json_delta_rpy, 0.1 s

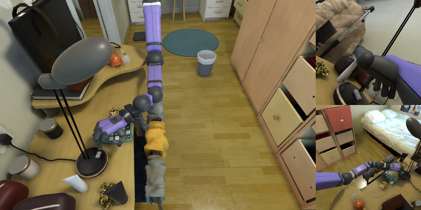R 714 -198 819, 52 -54 -66, 48 -45 75, 0, tips 62 56 51, 18 51 120, 6 36 87, -9 32 79, -20 33 72. Base. Camera 1018 61 1395, -66 -5 -75, -1 100 -6

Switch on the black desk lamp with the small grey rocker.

{"arm": {"position": {"x": -0.3, "y": -1.4, "z": -0.7}, "rotation": {"roll": -0.1, "pitch": -0.1, "yaw": -0.1}}}
